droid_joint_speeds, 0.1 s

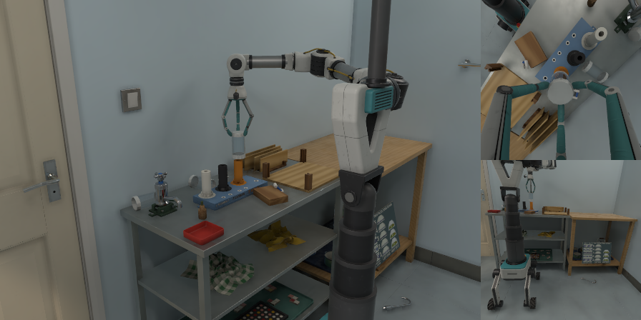R joints 103 24 -100 68 -78 90 -149, 620 -63 1074, -1 0 -100, 98 21 -1, 52, tips 0 -34 199, 28 16 199, -27 16 199. Torso joints 399. Base. Camera -604 1181 1506, 66 -68 -30, -72 -69 -1

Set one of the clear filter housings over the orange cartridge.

[-0.02, 0.00, -0.02, 0.02, -0.04, -0.04, 0.02, 0.78, 0.000, 0.000, 0.000, 0.010, 0.009, -0.001, 0.000, 0.000, 0.000, 0.000, 0.000, 0.000, 0.00]
